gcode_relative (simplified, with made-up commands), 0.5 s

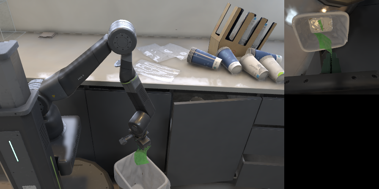R 77 -421 525, 28 -4 -96, 80 55 21, 1. Camera -759 -367 1422, 82 -6 -57, -7 -100 1

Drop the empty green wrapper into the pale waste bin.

G91 G1 X1.1 Y-0.1 Z-119.4 A0.0 B0.0 C0.0 S0.0
